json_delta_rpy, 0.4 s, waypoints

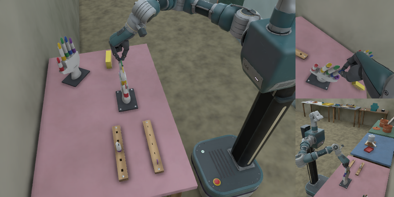R 584 -228 252, 4 0 -100, 99 -10 4, 0, tips 15 39 124, 17 53 125, 6 45 62, -10 43 56, -22 42 51. Base. Camera 638 561 856, -14 -65 -74, -97 24 -4

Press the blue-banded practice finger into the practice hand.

{"arm": {"position": {"x": -0.6, "y": -0.9, "z": 1.7}, "thumb": {"thumb_x": 0.0, "thumb_y": 1.2, "thumb_z": 0.0}, "index": {"index_x": 0.0, "index_y": 0.2, "index_z": 1.1}, "middle": {"middle_x": 0.0, "middle_y": -0.5, "middle_z": 0.2}, "ring": {"ring_x": 0.2, "ring_y": -0.5, "ring_z": 0.1}, "little": {"little_x": 0.6, "little_y": -0.8, "little_z": 0.2}}, "base": {"forward": 0.0, "left": -0.2, "turn_left": 0.0}}
